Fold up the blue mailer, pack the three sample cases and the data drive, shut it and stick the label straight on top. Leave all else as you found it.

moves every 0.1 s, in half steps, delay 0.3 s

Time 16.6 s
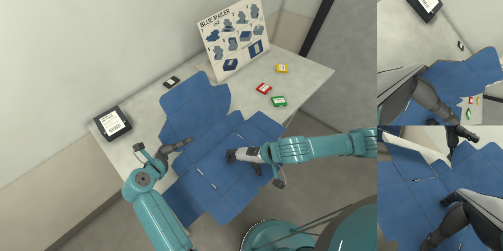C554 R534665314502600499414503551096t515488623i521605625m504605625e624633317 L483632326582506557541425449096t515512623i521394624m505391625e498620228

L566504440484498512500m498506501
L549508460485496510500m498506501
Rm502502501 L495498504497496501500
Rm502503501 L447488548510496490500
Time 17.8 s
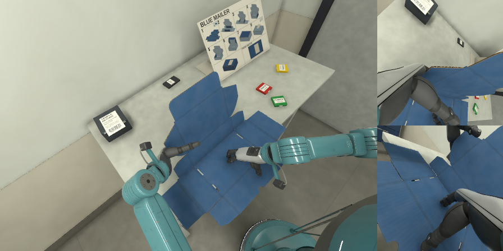C554 R534665314502600499414502551096t515488623i521605625m504605625e624633316 L484633325581516556547426452096t515512623i521398625m503397625e497620226

L467538489
L488514498499496502500
Rm502505500
L497502501
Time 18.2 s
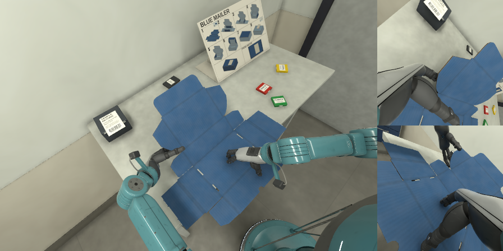C554 R534665314502600499414502551096t515488623i521605625m504606625e624633316 L471647325577517562551427456096t515512623i521398625m504394625e496617230

hold
Rm502505500
L496502503
L495504504
Rm501506500
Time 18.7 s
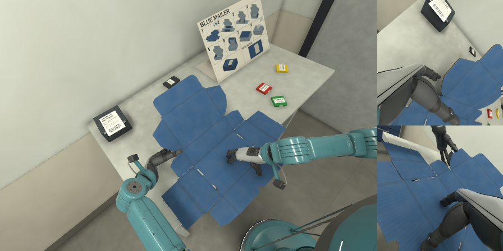C554 R534665314502600499414502551096t515488623i521605625m504606625e624633316 L470648325576517563553427457096t515512623i521398625m504394625e496617230

hold
hold
L514516462500498500500
L531524421500496500500
L546504411
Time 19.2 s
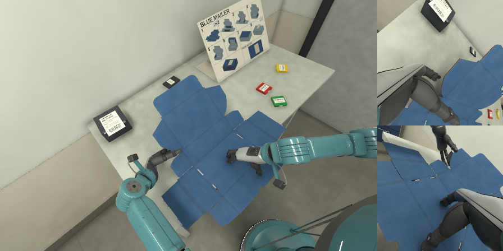C554 R535665314502600499414502551096t515488623i521605625m504606625e624633316 L470648325576517563553427457096t515512623i521398625m504394625e496616231

L553476427
L570466451
L583470477i499496498
L584478513i499495498
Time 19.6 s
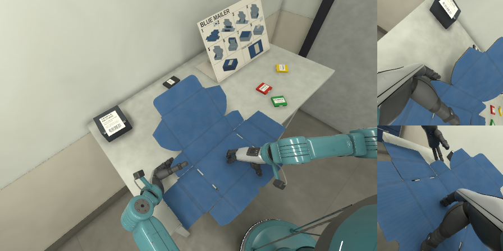C554 R534665314502600499414503551096t515488623i521605625m504606625e624633317 L475650312574518565554427458096t515512623i521398625m504394625e500626215

Rm502506500 L578490545i499495498
R499516502491500486500 L556512564i500495498
R496512503488500480500 L531526565i500495498
R493506505482498470500 L512522541
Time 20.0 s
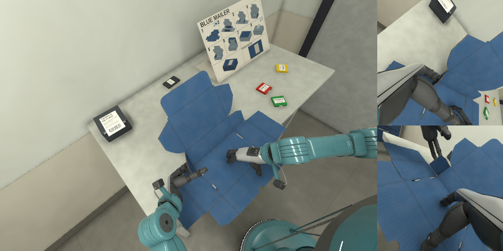C554 R535665314502600499414503551096t515488623i521605625m504606625e624633316 L491643307574518565555427458096t515512623i521397625m504394625e506632204

R491502504477498463500e437472516 L497508510i500496499
R490502506474500459500m501508500e430458528 L475490466i500499500
R490502506473500458500m501509500e429448534 L458478430
R490502506473500458500e431442531 L458488418501498498500
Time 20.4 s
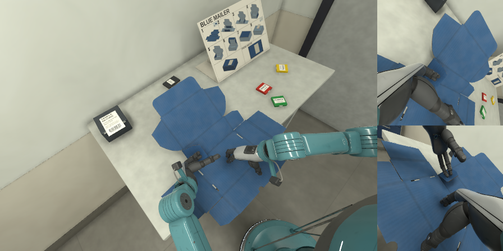C554 R534663315511599494415512551096t515488623i521605625m505605625e619631317 L500646318575517564554427458096t515512623i521395624m504394625e510633212

R490504506474500459500m500511500e432438525 L470506420502498496500
R490504506474500459500m500513500e431436518 L505520419505496496500
R492504507474500459500m500514499e433436507 L539526414506492494500
R493506505477500463500m500516498e437442495 L559528412507492490500
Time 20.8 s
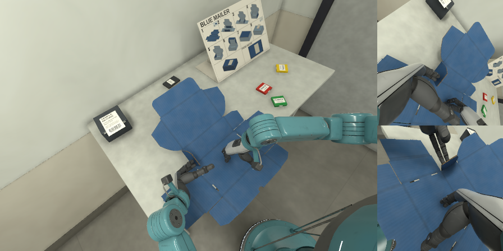C554 R532660316531593481420536548096t515488623i521605625m505603625e605621324 L495643308574518565554427458096t515512623i521394624m504394625e508633202

R495508504480500469500m500517497e444450486 L566526415510494490500
R501512503486500479500t501500500m500517497e466472486 L575520425514498487500
Ri501502499m500517496 L582514433519500485500
Rm500518496 L586512437520500484500
